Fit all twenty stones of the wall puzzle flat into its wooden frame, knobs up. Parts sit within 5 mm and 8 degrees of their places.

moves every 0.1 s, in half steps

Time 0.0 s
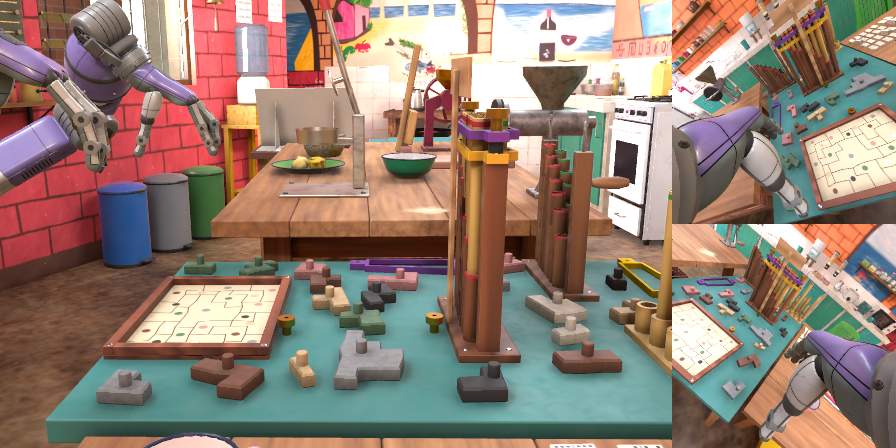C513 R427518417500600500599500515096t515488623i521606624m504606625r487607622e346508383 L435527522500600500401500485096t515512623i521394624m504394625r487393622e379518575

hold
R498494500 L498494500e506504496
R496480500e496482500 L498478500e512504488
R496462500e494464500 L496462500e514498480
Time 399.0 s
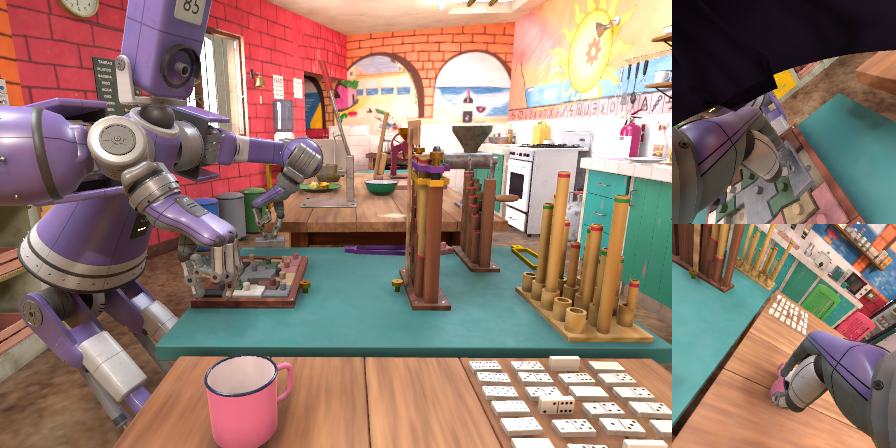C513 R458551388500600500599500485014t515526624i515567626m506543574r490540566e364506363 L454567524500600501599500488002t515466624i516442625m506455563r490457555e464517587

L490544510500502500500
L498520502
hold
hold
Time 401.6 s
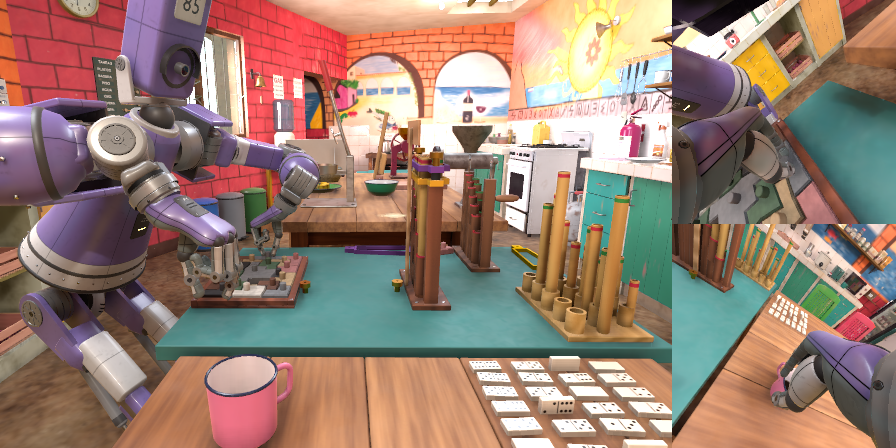C513 R458551388500600500599500485014t515526624i515567626m506543574r490540566e364506363 L453579525500600499598500482005t515468625i516440626m506455563r490457555e462521588

Lt500502500i499498500
Lt500503500i499497500
Lt500502500m500500502r500501503
Li500498500m500501506r500502506
Lm500501504r500503507
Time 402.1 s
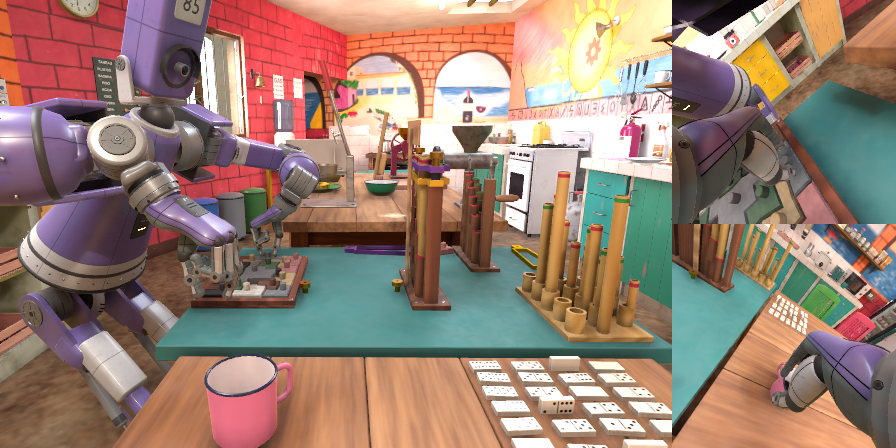C513 R458551388500600500599500485014t515526624i515567626m506543574r490540566e364506363 L453579525500600499598500482009t515470625i515437626m506455565r490458558e462521588

Lm500501507r500502506
Lr500501505
Lm500500505
hold
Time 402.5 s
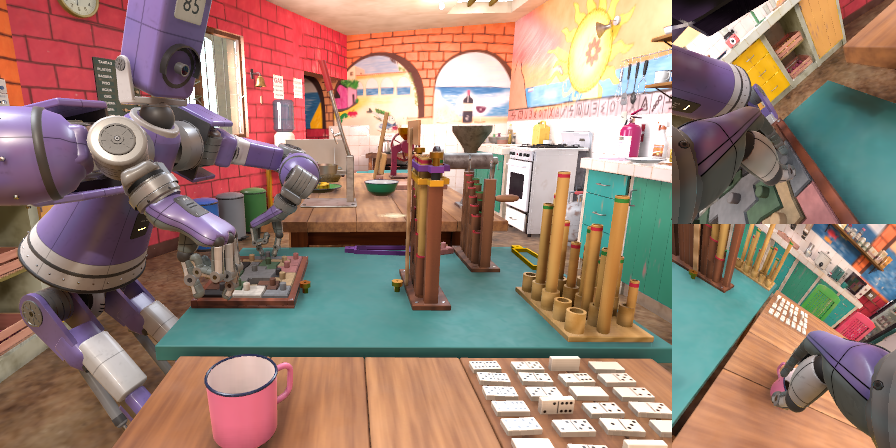C513 R458551388500600500599500485014t515526624i515567626m506543574r490540566e364506363 L453579525500600499598500482009t515470625i515436626m507456571r490460565e462521588

Lm500500502
L502492500
L504470500500496500500
L518456502500486500500t500503500i500497500
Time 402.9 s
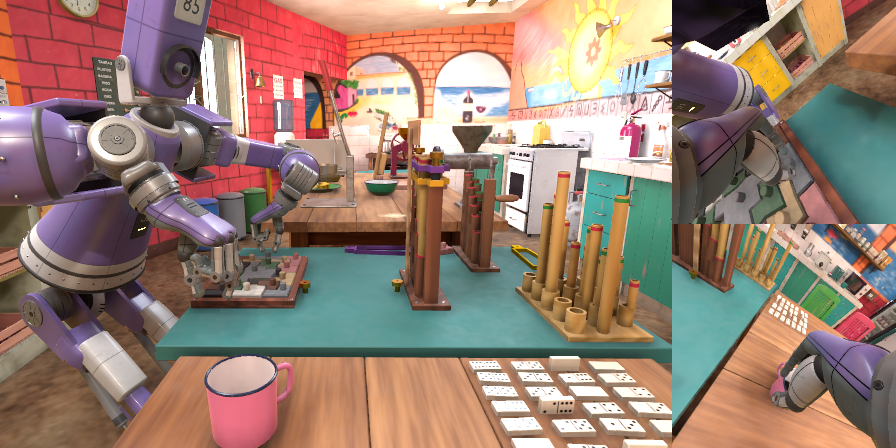C513 R458551388500600500599500485014t515526624i515567626m506543574r490540566e364506363 L453575525500600498599500484009t515470625i515436626m507456574r490460566e462520588

L548460508500466502500
L574472514500450502500t500503500
L590486517500440502500
L590496515500438502500e486484514
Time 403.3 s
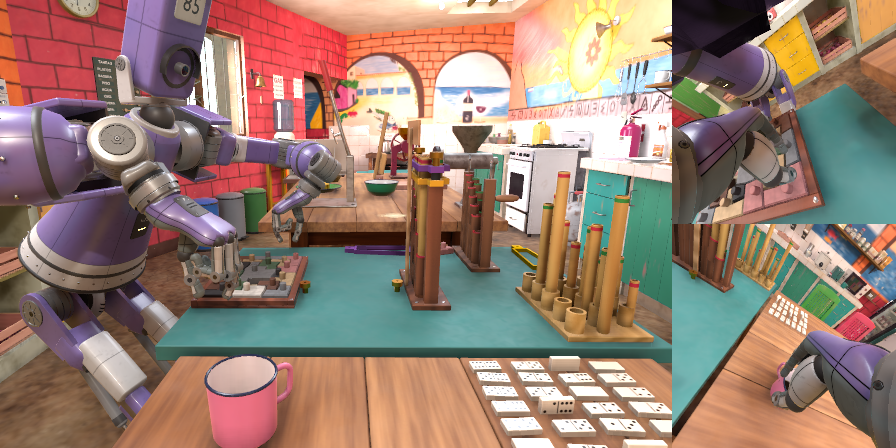C513 R458551388500600500599500485014t515526624i515567626m506543574r490540566e364506363 L469570528499600498598501522014t515473625i515433626m507456574r490460566e458516592

L594500515500436502500e490488510
L590502517500438502500e494492506
L592502517500436502500
L590500517500436500500
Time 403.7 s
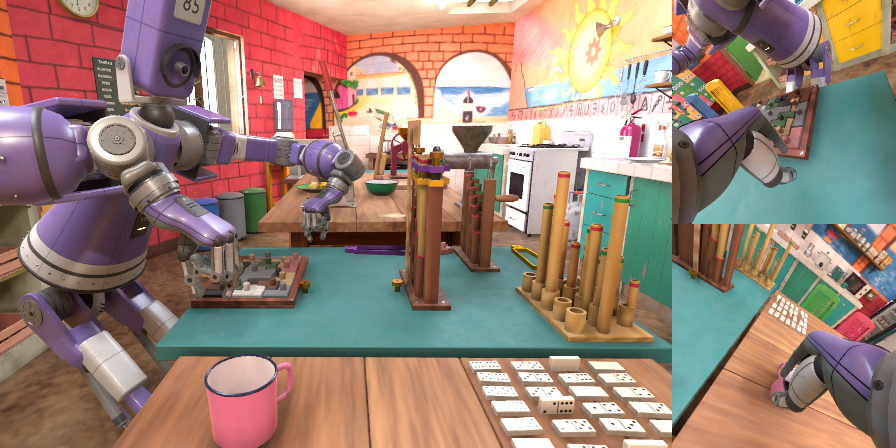C513 R458551388500600500599500485014t515526624i515567626m506543574r490540566e364506363 L486570532498600498581503559014t515474625i515433626m507456574r490460566e457514593

L592500517500436500500
L592500517498436500500
L590500515498438500500
L590500515500438500500
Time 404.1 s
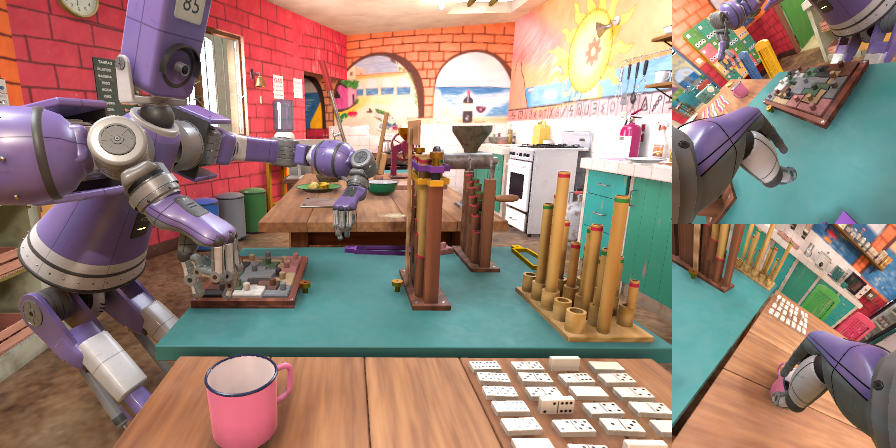C513 R458551388500600500599500485014t515526624i515567626m506543574r490540566e364506363 L508570536498600496540505591014t515474625i515433626m507456574r490460566e458515593

L592502517500436500500
L590502515498438498500
L590500515498436498500e510498492
L590500515498436498500e514494490
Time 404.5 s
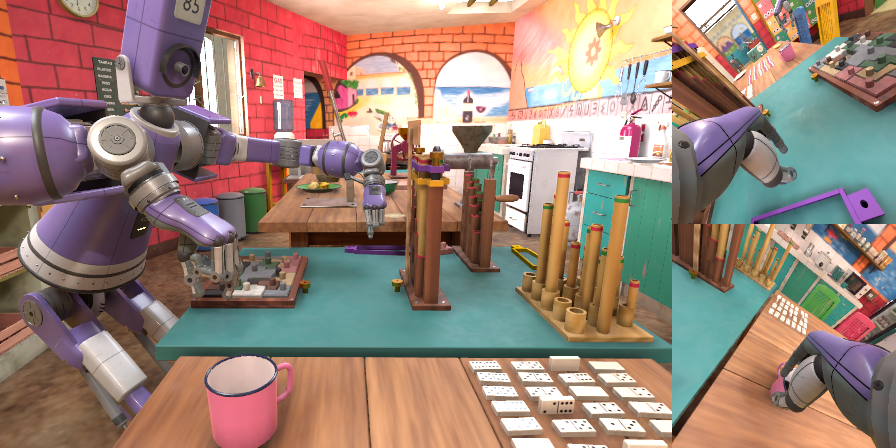C513 R458551388500600500599500485014t515526624i515567626m506543574r490540566e364506363 L525570539500600494501506600014t515474625i515433626m507456574r490460566e460515591

L592500515498436498500
L590502515498438498500
L590500515498438498500
L590500513500436498500
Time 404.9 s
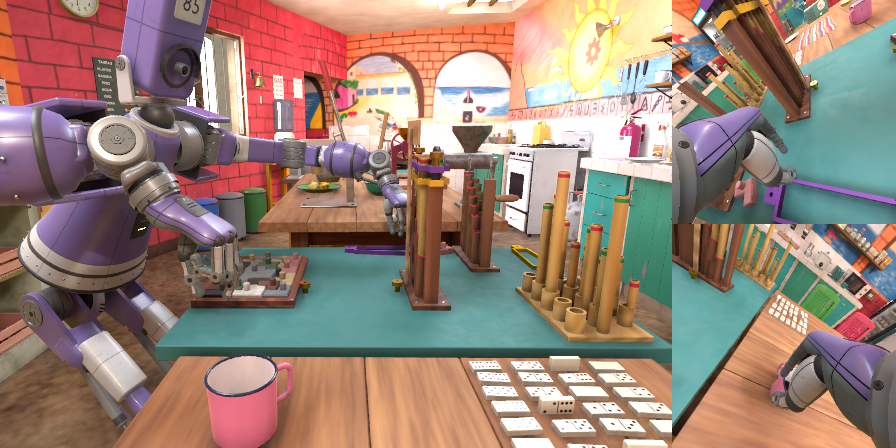C513 R458551388500600500599500485014t515526624i515567626m506543574r490540566e364506363 L547570544503600493451508587014t515474625i515433626m507456574r490460566e464516587

L592500513500434498500
L592500513500436496500
L590500513500438496500
L588500511500440496500e534490454
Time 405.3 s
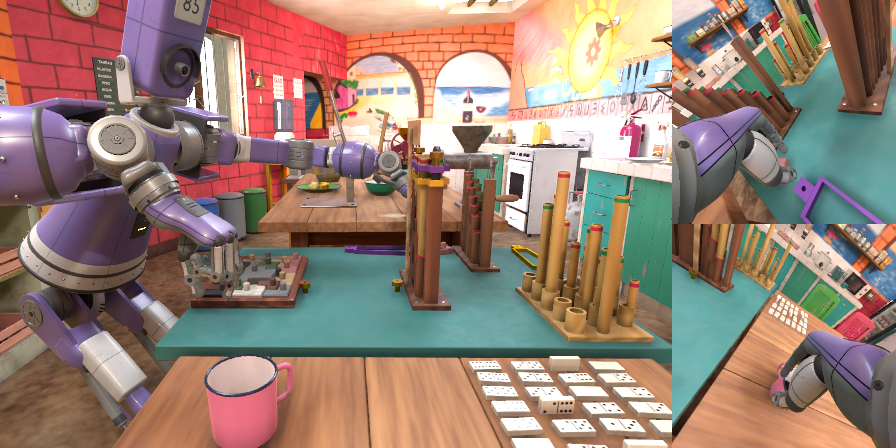C513 R458551388500600500599500485014t515526624i515567626m506543574r490540566e364506363 L566570548507600495417509555014t515474625i515433626m507456574r490460566e471516580

L582504510500442496500e538490448
L570508508500452496500e538496444
L550518504500466498500
L532520502502478498500
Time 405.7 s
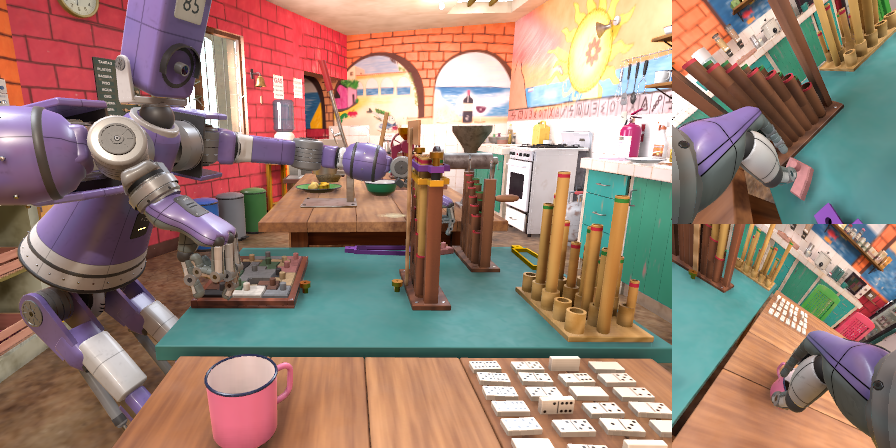C513 R458551388500600500599500485014t515526624i515567626m506543574r490540566e364506363 L579572550509599496404510526014t515474625i515433626m507456574r490460566e478515569

L514512500502490498500
hold
hold
L502510498
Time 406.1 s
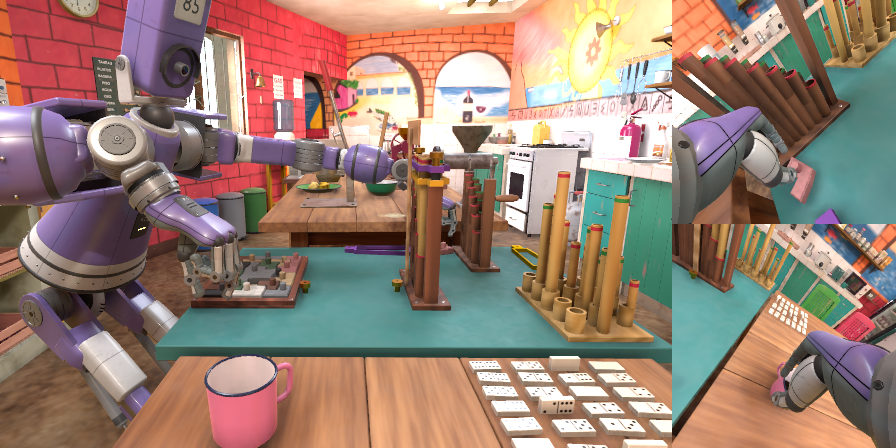C513 R458551388500600500599500485014t515526624i515567626m506543574r490540566e364506363 L580573550510599497404511524014t515474625i515433626m507456574r490460566e479516567

L502520498
L502528496
L500528498
L500524500
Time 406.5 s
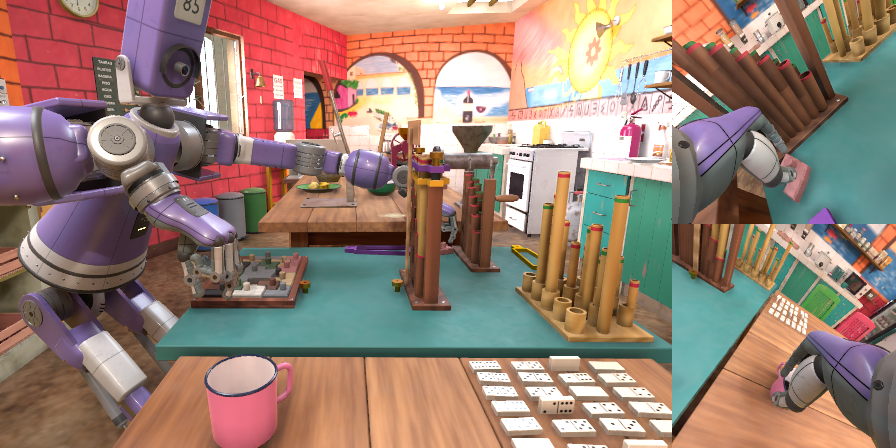C513 R458551388500600500599500485014t515526624i515567626m506543574r490540566e364506363 L580579550510599497404510524014t515474625i515433626m507456574r490460566e480519565

L500518500
hold
hold
hold
Lt500493500i500506500
